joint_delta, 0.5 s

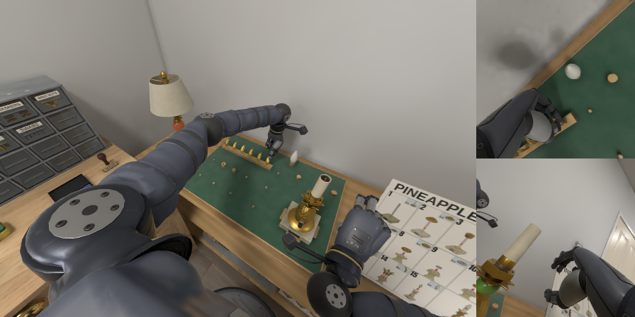R joints 59 26 -103 131 -46 -112 88, 467 -52 213, 86 -6 -50, 50 -3 87, 41, tips 15 19 125, 23 75 125, 6 75 125, -10 40 66, -22 39 59. L joints 77 28 -85 47 77 -79 23, 640 284 61, -55 3 -84, -84 -8 54, 0, tips 15 -42 120, 18 -50 120, 7 -43 70, -10 -40 63, -21 -39 57. Torso joints 657. Base. Camera 113 51 611, 55 44 -71, 63 -78 0

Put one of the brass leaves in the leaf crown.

R500500500500500500500501t500500500m500500500r500500500l500500500 L497503499504498503502509t499509504i497488506m500500503r500500503l500500503
